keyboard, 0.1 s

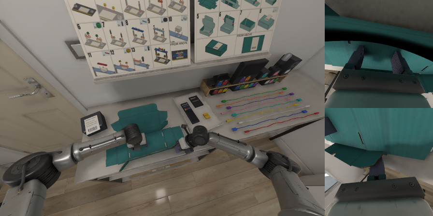R 87 646 173, -55 82 -16, 79 57 22, 0. L -139 655 200, 0 100 0, 97 0 26, 70. Base. Head -14 54. Camera 669, 0 81 59, 100 0 0

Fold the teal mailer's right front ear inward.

R> a10 r1 w11
